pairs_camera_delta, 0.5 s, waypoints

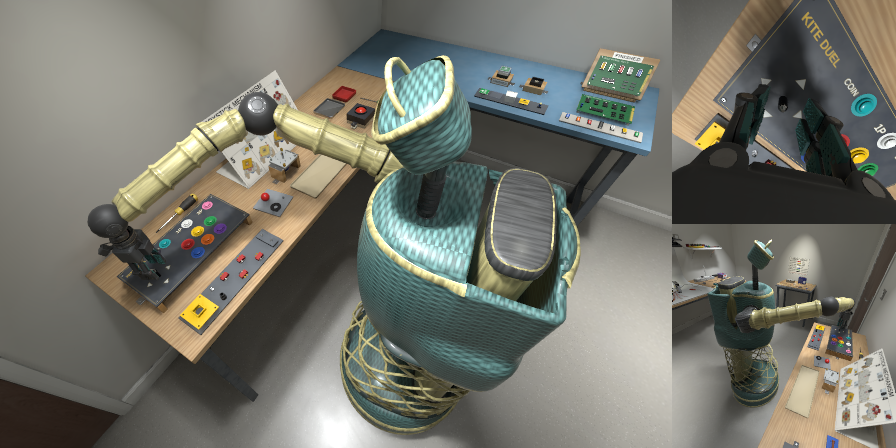R -568 134 1047, 5 61 79, 5 -79 61, 47. Base. Camera 980, -5 -61 -79

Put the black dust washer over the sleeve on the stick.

position x=+138 y=-119 z=+55 rotation rx=-0.1 ry=+2.5 rz=+3.5 grip=+7
